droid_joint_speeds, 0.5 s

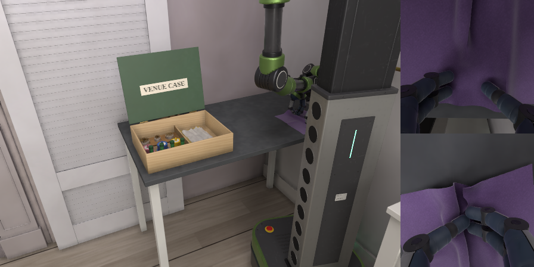R joints -9 3 74 41 -80 80, 439 -91 14, 0 0 -100, 19 -98 0, 0, tips 0 -5 142, 12 6 144, -12 7 144. L joints -55 -5 82 23 -42 144, 283 -121 18, 0 0 -100, 19 -98 0, 37, tips 0 27 146, 12 -26 147, -12 -27 147. Torso joints 788. Base. Camera -1006 655 715, 88 -12 -46, -16 -99 -4

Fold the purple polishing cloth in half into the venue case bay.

[0.00, -0.02, 0.08, -0.01, -0.04, 0.04, 0.98, 0.000, -0.010, 0.006, 0.000, 0.007, 0.003, 0.000, 0.007, 0.003, -0.01, -0.02, 0.05, -0.02, -0.03, 0.03, 0.72, 0.000, -0.010, -0.003, 0.000, 0.007, -0.002, 0.000, 0.006, 0.001, 0.000, 0.000, 0.000, 0.000]
